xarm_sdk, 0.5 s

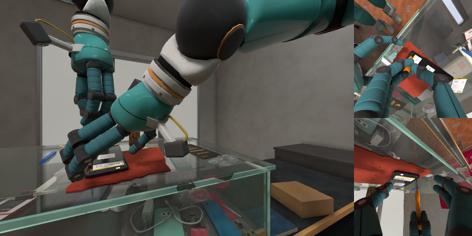R 429 -8 47, 56 46 -69, -63 77 0, 85, tips 0 -51 145, 12 51 147, -12 51 147. L 461 31 112, -1 1 -100, 78 63 0, 0, tips 0 3 144, 12 -6 145, -12 -5 145. Base. Head -22 0. Camera 191 -34 113, 92 -38 0, -38 -92 0
right.set_servo_cartesian([428.9, -7.6, 46.6, -179.9, 46.5, -140.6])
right.set_gripper_position(574)
right.move_thumb(0.0, -51.5, 145.3)
right.move_index(11.5, 50.7, 146.7)
right.move_middle(-11.5, 50.8, 146.8)
left.set_servo_cartesian([460.9, 30.6, 111.5, 180.0, -0.5, 128.8])
left.set_gripper_position(0)
left.move_thumb(0.0, 2.9, 143.5)
left.move_index(11.5, -6.0, 145.4)
left.move_middle(-11.5, -4.7, 144.9)
base.move(0.0, 0.0, 0.0)
head.move(-22.4, 0.0)

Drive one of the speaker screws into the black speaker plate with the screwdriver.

right.set_servo_cartesian([429.0, -7.5, 46.4, -179.9, 46.4, -140.6])
right.move_thumb(0.0, -52.1, 145.6)
right.move_index(11.5, 50.7, 146.8)
right.move_middle(-11.5, 50.7, 146.9)
left.set_servo_cartesian([460.5, 31.4, 110.1, 179.9, -0.5, 150.2])
left.move_thumb(0.0, 0.3, 142.3)
left.move_index(11.5, -3.3, 144.3)
left.move_middle(-11.5, -4.1, 144.2)
base.move(0.1, 0.0, 0.0)
